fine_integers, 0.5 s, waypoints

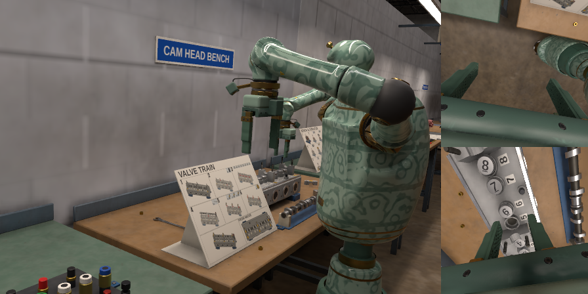R 211 -461 227, 0 0 -100, -71 70 0, 42. L 425 364 388, 0 0 -100, -64 -77 0, 110. Base. Camera 562 1306 534, -4 -99 -16, -100 3 6
21070,-46072,22699,-12153,28960,-22,4177,42519,36407,38769,29489,-10741,-5,11000,0,0,0

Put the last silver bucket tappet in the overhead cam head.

21005,-46078,22713,-12142,28955,-17,4177,42443,36392,38809,29496,-10744,10,11000,-7059,-7251,-1455
